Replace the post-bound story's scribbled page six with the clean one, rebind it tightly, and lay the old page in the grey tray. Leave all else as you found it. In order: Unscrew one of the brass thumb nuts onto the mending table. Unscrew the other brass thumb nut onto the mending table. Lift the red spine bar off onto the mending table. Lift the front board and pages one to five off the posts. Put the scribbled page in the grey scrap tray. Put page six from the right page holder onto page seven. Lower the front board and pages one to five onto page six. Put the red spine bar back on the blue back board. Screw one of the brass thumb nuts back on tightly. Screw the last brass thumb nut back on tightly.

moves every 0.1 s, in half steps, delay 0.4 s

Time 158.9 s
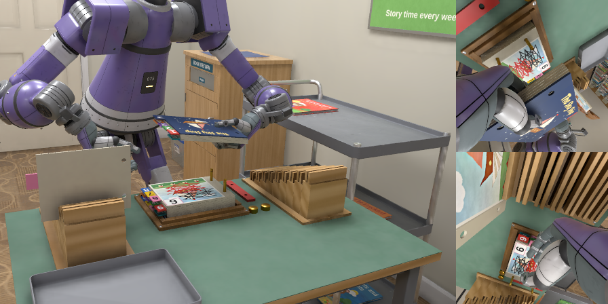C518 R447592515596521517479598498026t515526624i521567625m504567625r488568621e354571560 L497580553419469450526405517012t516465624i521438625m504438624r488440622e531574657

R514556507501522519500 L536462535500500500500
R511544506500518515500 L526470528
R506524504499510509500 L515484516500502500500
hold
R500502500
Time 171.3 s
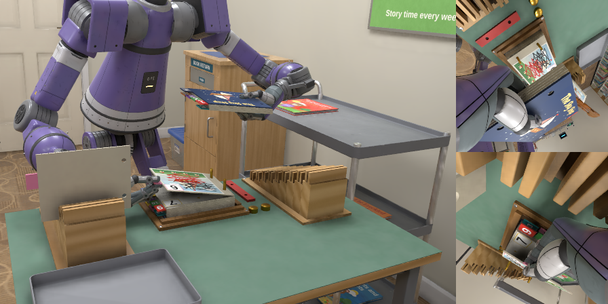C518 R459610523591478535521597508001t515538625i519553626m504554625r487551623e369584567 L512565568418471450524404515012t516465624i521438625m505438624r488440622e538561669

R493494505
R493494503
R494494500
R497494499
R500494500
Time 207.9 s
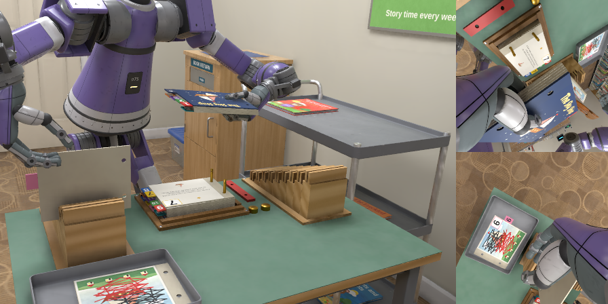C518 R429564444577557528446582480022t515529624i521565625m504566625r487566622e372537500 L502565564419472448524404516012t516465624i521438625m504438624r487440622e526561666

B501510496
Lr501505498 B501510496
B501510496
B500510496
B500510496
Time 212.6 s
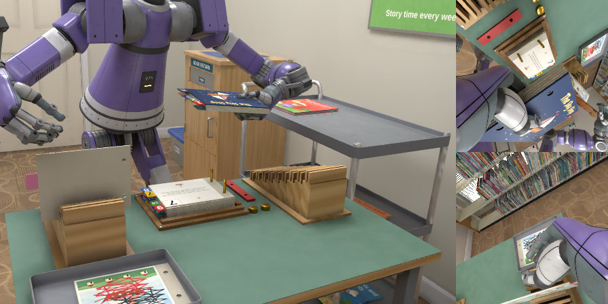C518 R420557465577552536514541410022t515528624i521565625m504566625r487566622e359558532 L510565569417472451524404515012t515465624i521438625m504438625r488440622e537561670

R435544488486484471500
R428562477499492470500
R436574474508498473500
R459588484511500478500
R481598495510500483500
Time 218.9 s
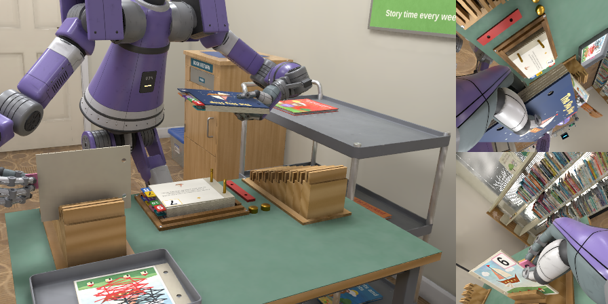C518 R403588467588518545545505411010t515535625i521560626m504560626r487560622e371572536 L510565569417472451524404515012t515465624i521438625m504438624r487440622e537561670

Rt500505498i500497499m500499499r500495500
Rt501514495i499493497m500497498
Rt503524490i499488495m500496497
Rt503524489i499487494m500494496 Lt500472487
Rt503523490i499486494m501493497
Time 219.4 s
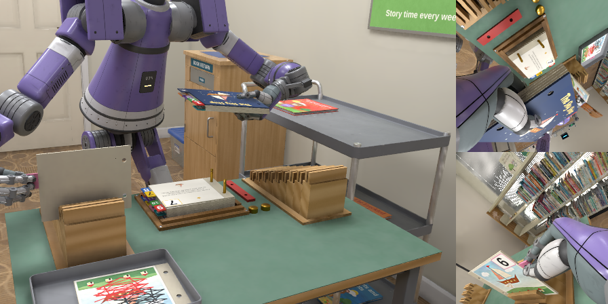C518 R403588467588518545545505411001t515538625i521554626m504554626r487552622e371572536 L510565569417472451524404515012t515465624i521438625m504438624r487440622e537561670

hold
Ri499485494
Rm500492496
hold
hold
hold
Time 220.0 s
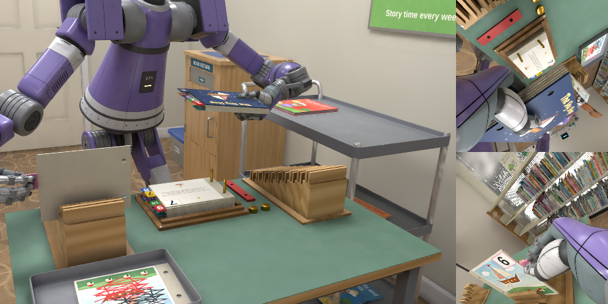C518 R403588467588518545545505411000t515541624i521554625m504554625r487549622e371572536 L510565569417472451524404515012t515465624i521438625m504438624r487440622e537561670

R500496500
R500490500
R500482500
R502476499
R502472499
R500472500
R499468498
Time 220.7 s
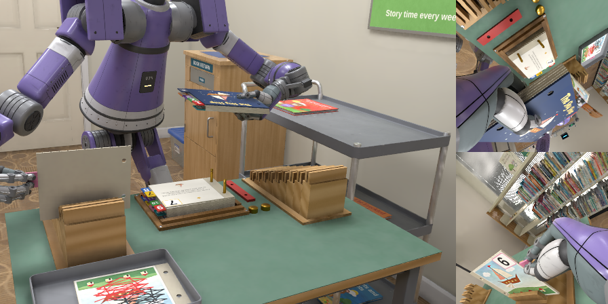C518 R403587467588518545545505411000t515541624i521553626m504554625r487549622e371572536 L510565569417472451524404515012t515465624i521438625m504438624r487440622e537561670

R499462498
R501462497
R502466499
R500476500501500497500
R500488500
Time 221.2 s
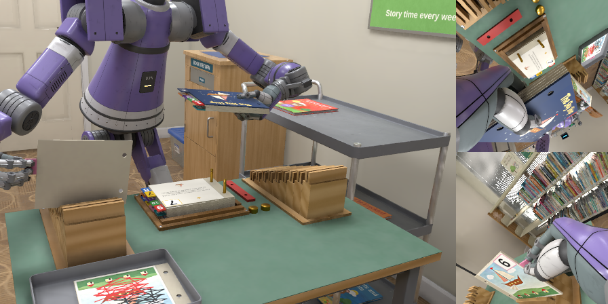C518 R404580467587518545545505411000t515541624i521553626m504553625r487549622e370572537 L510565569417472451524404515012t515465624i521438625m504438624r487440622e537561670

hold
Rt502522490i499485493m501494497
hold
hold
R507498512511500506500
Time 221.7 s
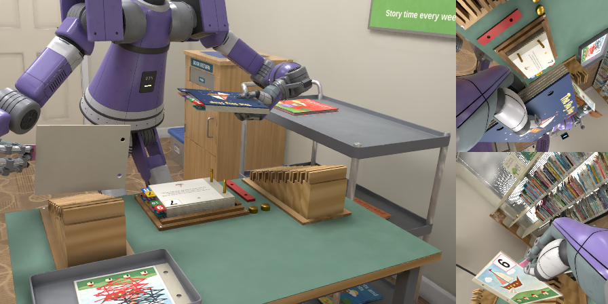C518 R404573466588517545545505411000t515541624i521553626m504553625r487549622e369571537 L510565569417472451524404515012t515465624i521438625m504438624r487440622e537561670

R514496524522500511500
R521494535532500515500 Lt501472487
R524492538539502517500
R527492541541502520500
R528494543541500520500
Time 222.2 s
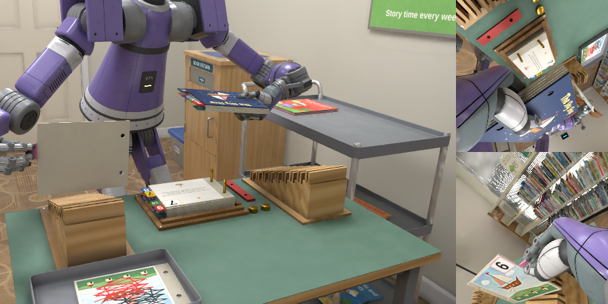C518 R405572468587518546545511411000t515541624i524552625m504555625r487549622e368571538 L510565569417472451524404515012t515465624i521438625m504438624r487440622e537561670

R531498544542500518500
R535502544542500518500
R543510547541498516500t504522490i496486493m500492496
R550516549541498516500
R554520549543498515500
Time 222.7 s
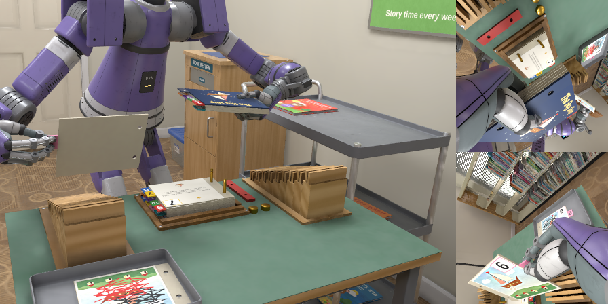C518 R412571479585516551539548421000t515541624i524552625m504555625r487549622e363572545 L510565569417472451524404515012t516465624i521437625m504438624r487440622e537561670

R557522550543498517500
R556524549543498515500
R554524549541498516500t504524490i494487494
R556524553541498516500
R555522551541498516500
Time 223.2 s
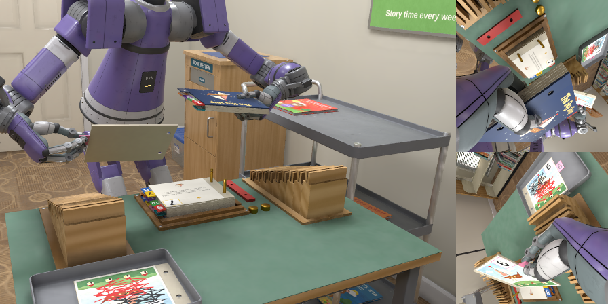C518 R425574492582508557529579447000t515540624i525550625m504554625r487549622e360572549 L510565569417472451524404515012t516465624i521437625m504438624r487440622e537561670

R558524552543498515500t506524490i502487495m501494498
R557526550540498514500e524514495 Lt500472487
R554536547532500511500e526520505
R551548546523500508500i499486493e525524514
R545560542510502503500
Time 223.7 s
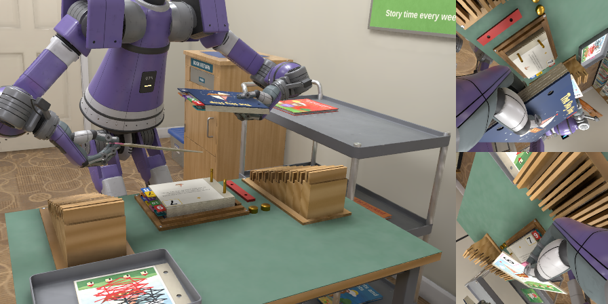C518 R440580506581498559516597482000t514540624i517552625m504553624r487549622e361573548 L510565569417472451524404515012t516465624i521437625m504438624r487440622e537561670

R540564536499502498500
R533558528495502498500
R523544521496502500500
R511524511497502499500
R503508503
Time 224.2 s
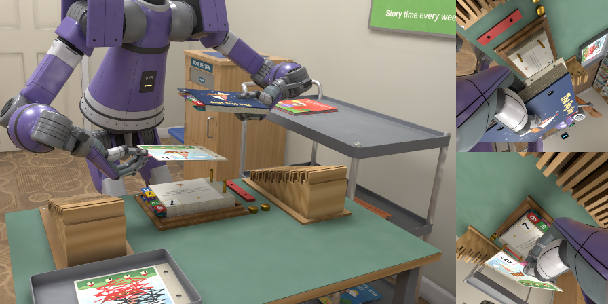C518 R453592518581491558509600502000t515540624i519552625m505553625r487549622e367578550 L510565569417472451524404515012t516465624i521437625m504438624r487440622e537561670

hold
Lm500507497
hold
hold
hold
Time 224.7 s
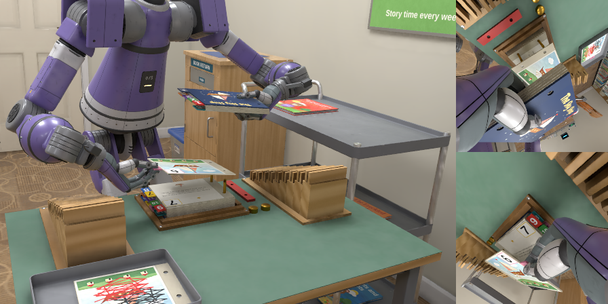C518 R458600522582492557510599500000t515540624i519553625m505553625r487549622e370582555 L510565569417472451524404515012t516465624i521437625m504438624r487440622e537561670

hold
hold
hold
hold
R500504500505504502500
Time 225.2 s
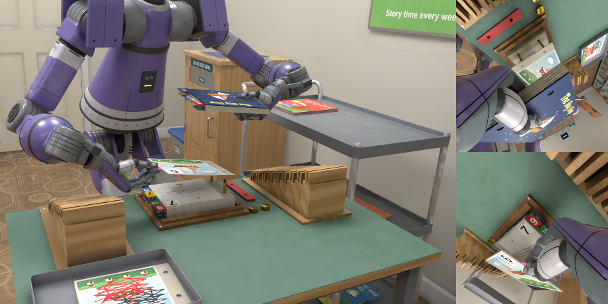C518 R458600522582492557510600500000t515540624i519553625m505553625r487549622e370582555 L510565569417472451524404515012t516465624i521437625m504438624r487440622e537561670

R500510500509508505500
R500512500509506505500
R500512500508504503500t504524489i501487494
R499510498
R500508500
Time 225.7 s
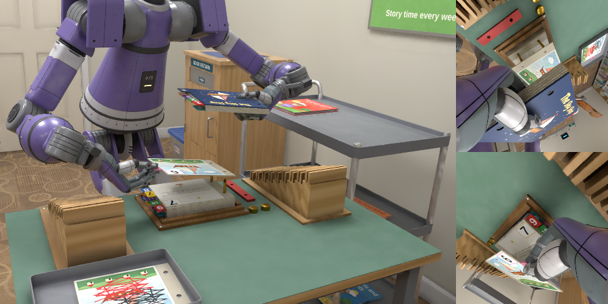C518 R458601522583492555509600502000t515540624i519553625m505553625r487549622e370582555 L510565569417472451524404515012t516465624i521437625m504438624r487440622e537561670

R501504502499500503500 Lr501505498
R501502502498500505500
R501502502498500505500
R499502503498500505500
R496502501498500505500 Lr500504499
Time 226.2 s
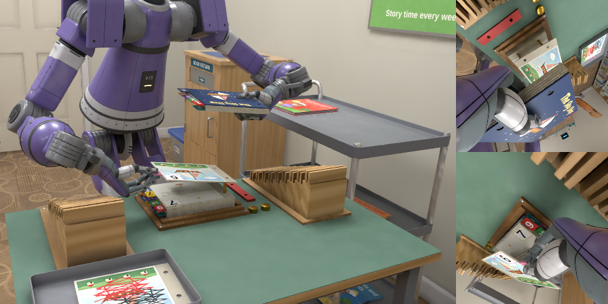C518 R458603521584491553507600506000t516540624i522552625m505554625r487549622e370582556 L510565569417472451524404515012t516465624i521437625m504438624r487440622e537561670

R495500498497500503500
R497502497497500503500
R500502496 Lr501505498
R503502497
R504502499
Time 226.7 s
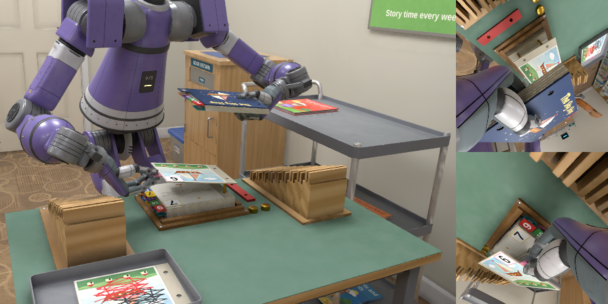C518 R458604522585497553502600504000t516540624i522553625m505554625r487549622e369581555 L510565569417472451524404515012t516465624i521437625m504438624r488440622e537561670

R503502501
R501504502
R499508503494500507500
R498512501488498513500
R500514500487498516500
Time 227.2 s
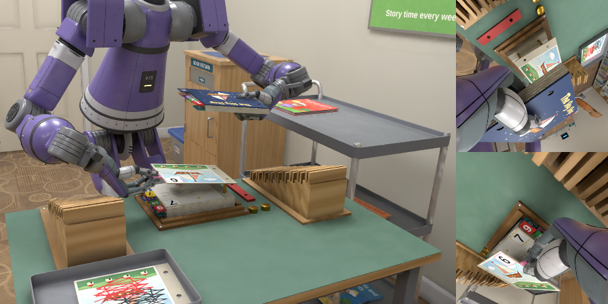C518 R458605521585499553500600502000t516540624i522553625m505554625r487549622e369581555 L510565569417472451524404515012t516465624i521437625m504438624r488440622e537561670

R500516500487498516500
R500516500488498518500
R500516500488500518500
R501514502491500515500
R501512502494500511500t502521491i497484494m500492496
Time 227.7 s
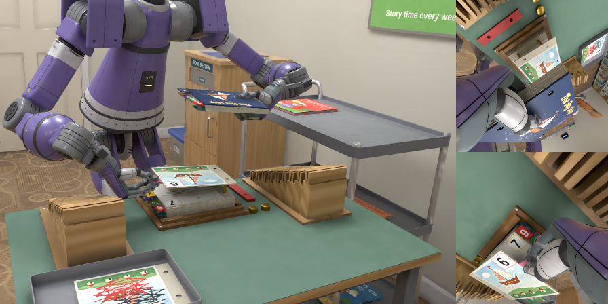C518 R458608521584510554491599495000t516541624i522553625m505554625r487549622e369580554 L510565569417472451524404515012t516465624i521437625m504438624r488440622e537561670

R500506500496500506500
hold
hold
hold
hold
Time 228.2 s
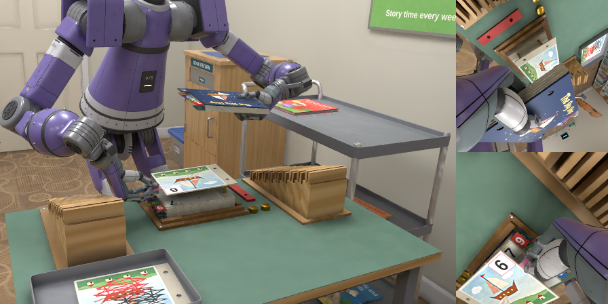C518 R458613521581526552478597486000t515542623i520554626m504555626r487549622e368579551 L510565569417472451524404515012t516465624i521437625m504438624r488440622e537561670

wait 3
R500492500504500494500
R500482500510500487500
R500476500513500480500
R497472499514502477500 Lr500504499
R498470501516502476500
R500470500516502476500
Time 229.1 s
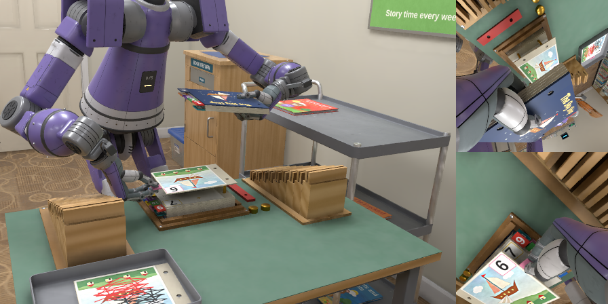C518 R458611522582523553481597488000t515542624i518554626m504555626r487549622e368579552 L510565569417472451524404515012t516465624i521437625m504438624r488440622e537561670

R500476500515500479500 Lr500505498
R500482500510500483500
R500490500
R500496500501500497500
R500498500502500499500
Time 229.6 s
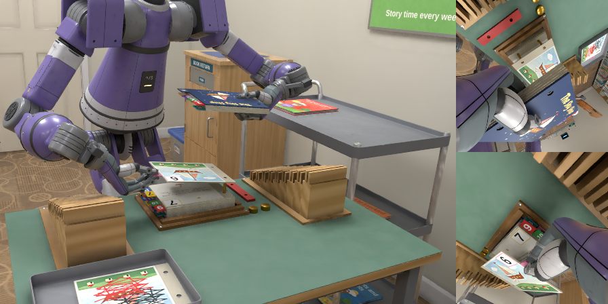C518 R458603521585498553501600502000t515540624i518553626m504553625r487549622e368581554 L510565569417472451524404515012t515465624i521437625m504438624r488440622e537561670

R500500500
hold
hold
hold
hold
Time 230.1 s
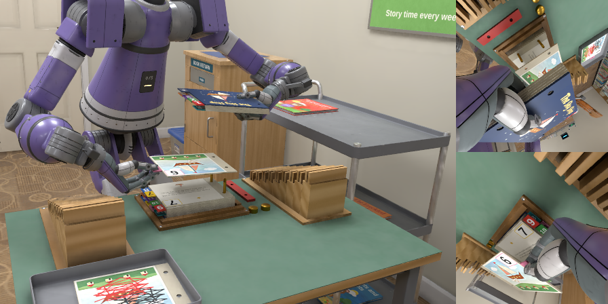C518 R458601521585491553507600506000t515540624i518553626m504553625r487549622e369581555 L510565569417472451524404515012t516465624i521437625m504438624r487440622e537561670

hold
hold
R498512501495500504500
R497522499492500507500
R497518499494500507500
R500506500
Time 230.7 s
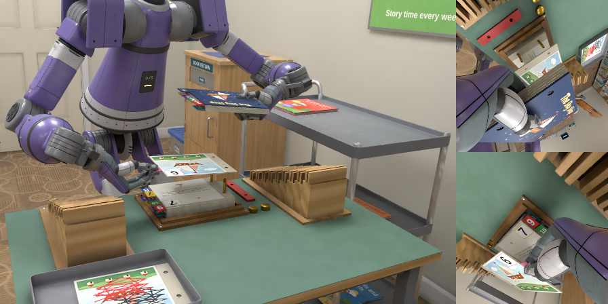C518 R458601521585491553507600506000t515540624i518553626m504553625r487549622e369581555 L510565569417472451524404515012t516465624i521437625m504438624r487440622e537561670

hold
hold
hold
hold
hold
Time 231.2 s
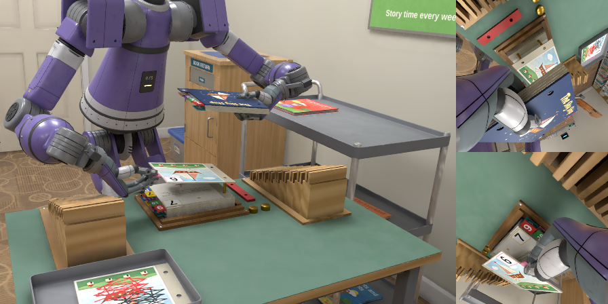C518 R457605521585497553502600502000t515540624i518553626m504553625r487549622e369581555 L510565569417472451524404515012t516465624i521437625m504438624r487440622e537561670

hold
hold
hold
hold
R501502502
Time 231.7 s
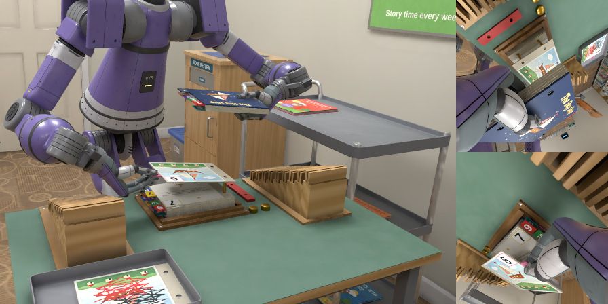C518 R457605521585497553502600502000t515540624i518553626m504553625r487549622e369581555 L510565569417472451524404515012t516465624i521437625m504438624r487440622e537561670

R501502502501500502500e506504504
R501502502499500503500e505504502
R500502500497500503500t502523490i501485493m500494497
R498504501498500505500
hold
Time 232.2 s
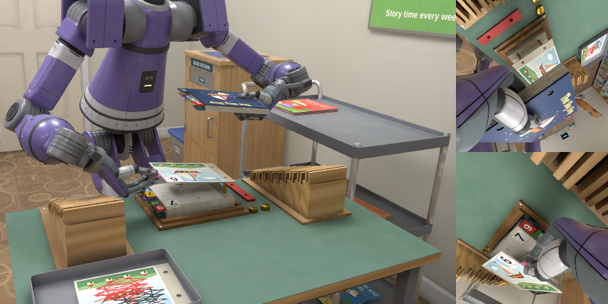C518 R457605521585497553502600502000t515540624i518553626m504553625r487549622e369581555 L510565569417472451524404515012t516465624i521437625m504438624r487440622e537561670

R498502501499500503500
R499504498499500503500
R499504498
R500504500
R501504502498500501500
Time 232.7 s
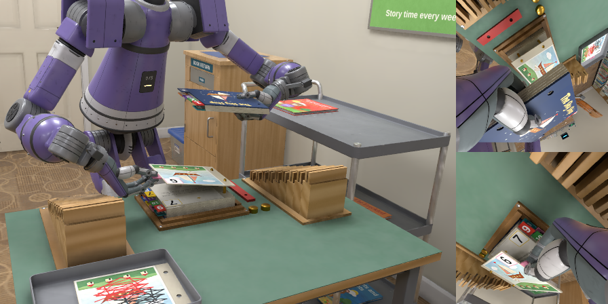C518 R457606522585501553499600500000t514540624i518553625m504553625r487549622e369581555 L510565569417472451524404515012t516465624i521437625m504438624r487440622e537561670

R503510501495500509500
R502514499490500517500
R500516500487500520500
R500518500487500520500 Lm501507498
R501516502490500517500
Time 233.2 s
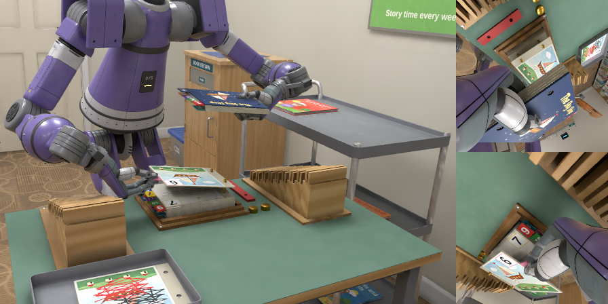C518 R457607522585504553497600498000t514540624i518553625m504553625r487549622e369581555 L510565569417472451524404515012t516465624i521437625m504438624r487440622e537561670

R502510499492500512500
R502506499494500507500
R500502500
hold
hold
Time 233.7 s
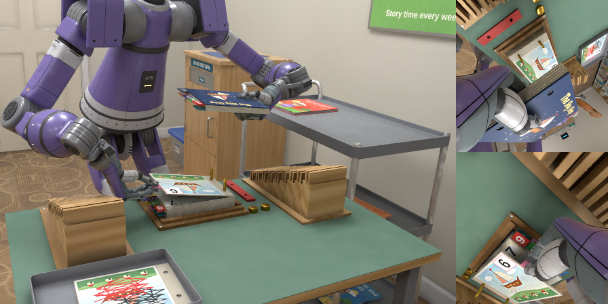C518 R458612522582523552480597488000t514541624i518553625m504554625r487549622e368580553 L510565569417472451524404515012t516465624i521437625m505438625r487440622e537561670

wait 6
Rt501513495i501490496m500497498
R498500501t500502500i500498500m500499500
Rt500499500i500501500m500501500r500501500
R497500499t500498500i499501500m500501500r500502500
Rt500498499i500502499m500502499r500503500
R497500499t500498500i500502500m500503500r500503500
Rt500493500i500508499m500507500r500509500
R497500499t501488500i501512500m500512500r501513500
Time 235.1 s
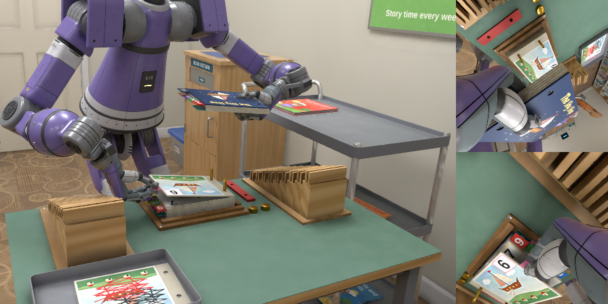C518 R457613522582526551478597486000t514539625i518554626m503555626r487549622e368579552 L510565569417472451524404515012t516465624i521437625m505438625r487440622e537561670

Rt501486500i502513500m500513500r500517500
R497500499r500513500
R494500496i502504500m501504500r500508500
R490500496 L497500499
R487498494 L490508491
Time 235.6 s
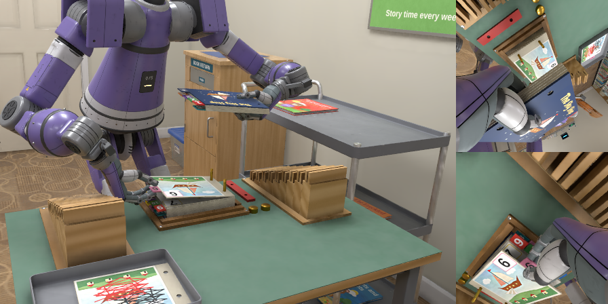C518 R457613521582526551478597486011t514535624i518560625m503560625r487556622e368579552 L510565569417472451524404515012t516465624i521437625m505438625r487440622e537561670

R484498493 L481518480497500499500m500508497
R478498489 L475528469
R473494487502500499500 L471534464499498496500
R472478490504504494500 L470536463499498496500
R464462491504508490500 L467536461497500497500
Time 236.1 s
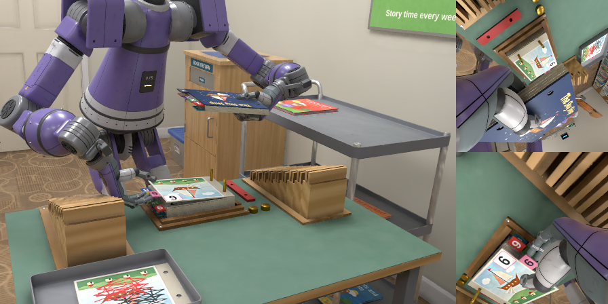C518 R455613520582526551478597486034t515522624i521572625m504571625r488572622e367579552 L509566569417472451524404515012t516465624i521437625m505438625r487440622e537562669

R465448499509512484500 L463534461497500497500
R474436506514516475500 L463534461
R492430518516516470500 L467536461499498496500
R499432520514516471500 L472536464
R499442518512514476500 L469534465497498499500
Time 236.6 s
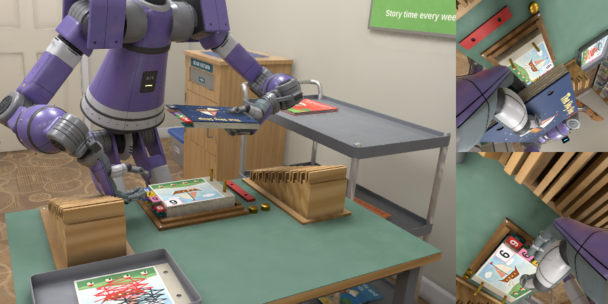C518 R451608519584520550483598489034t515522624i521571625m504571625r488572622e363577554 L503575560417473451521404517012t516465624i521437625m504438625r487440622e534569662

R497456514510510481500 L468532463497498497500
R499476507 L473530470
L480522478499500498500
L491510489
L496502495
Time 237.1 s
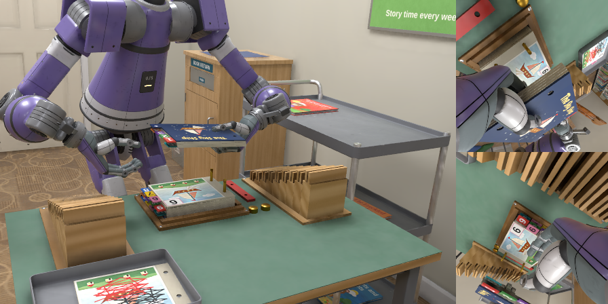C518 R447590522592495538505600502034t515522624i521571625m504571625r488572622e359577565 L494585549417474451519404519012t516465624i521437625m504438625r487440622e529576653

hold
hold
hold
hold
hold
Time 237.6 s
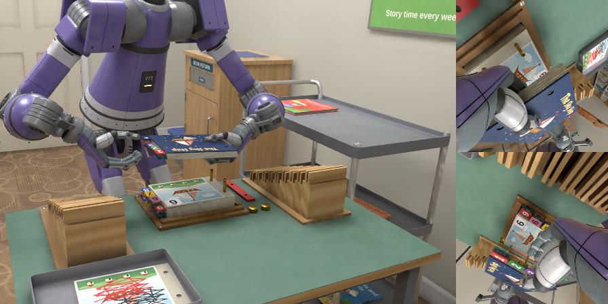C518 R447587523593490536509599504034t515522624i521571625m504571625r488572622e359578567 L489590544416476451517403520012t516465624i521437625m504438625r487440622e526578648

hold
hold
hold
hold
hold
hold
L500498500
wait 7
Lr501505499
hold
hold
hold
Lr501506498
hold
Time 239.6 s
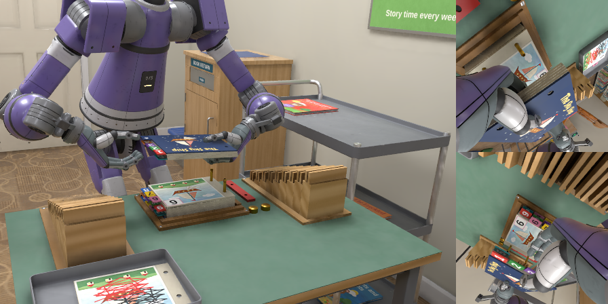C518 R447587523593490536509599504034t515522624i521571625m504571625r488572622e359578567 L489590544416476451517403520012t516465624i521437625m504438625r487440622e526578648

hold
Lr500505498
hold
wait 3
R519506510e513512506
R538510519501500497500
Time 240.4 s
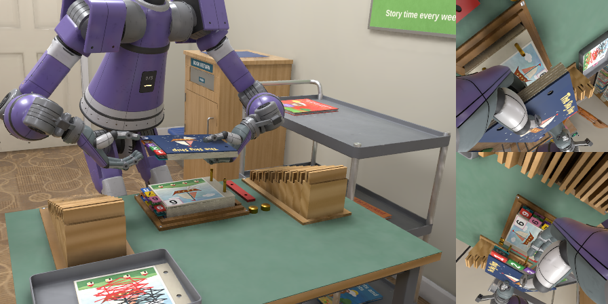C518 R447587523593490536509599504034t515522624i521571625m504571625r488572622e359578567 L489590544416476451517403520012t516465624i521437625m504438625r488440622e526578648

R546508524
R546504523
R541504520
R541504520
R540502518
R538500519
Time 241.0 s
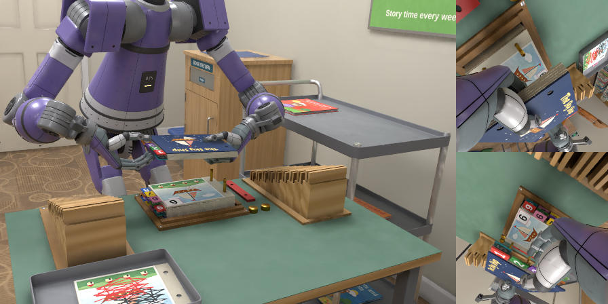C518 R455588527592489536511599504034t515522624i521571625m504571625r488572622e362581568 L489590544416476451517403520012t516465624i521437625m504438625r488440622e526578648

R531500518
R524500512
R513502506
Lm500508496
hold
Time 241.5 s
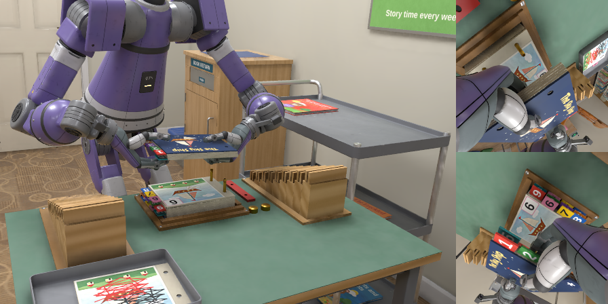C518 R465589531592489536510599504034t515522624i521571625m504571625r488572622e367584567 L489590544416476451517403520012t516465624i521437625m504438625r488440622e526578648

hold
Rt500502500i500498500m500498500r500497500 Lm501508497
Rt500508500i500492500m500492500r500491500
Rt500512500i500488500m500488500r500488500
Rt500502500i500498500m500499500r500495499
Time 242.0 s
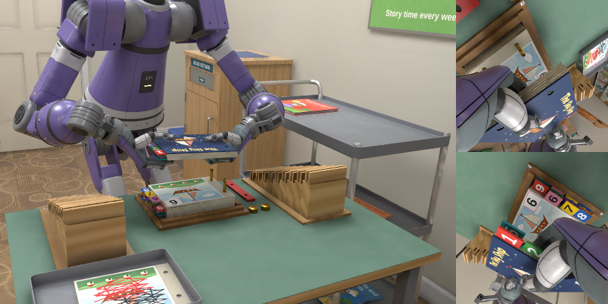C518 R468589533592489536510599504034t515522624i521571625m504571625r488572622e369585567 L489590544416476451517403520012t516465624i521437625m504438624r488440622e526578648

Rt501512497i500494498m500497499r500495499
Rt502521492i499489495m500495497
Rt503530488i499483494m500490496r500496500
Rt503527489i499483494r500495498
Rt503526489m500492497r500494498
Rr501494498
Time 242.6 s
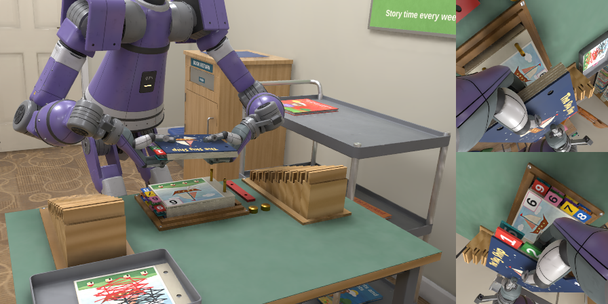C518 R468589533592489536510599504019t515530624i521564625m504564625r488562622e369585567 L489590544416476451517403520012t516465624i521437625m505438624r488440622e526578648

Rr501495498
hold
hold
hold
hold
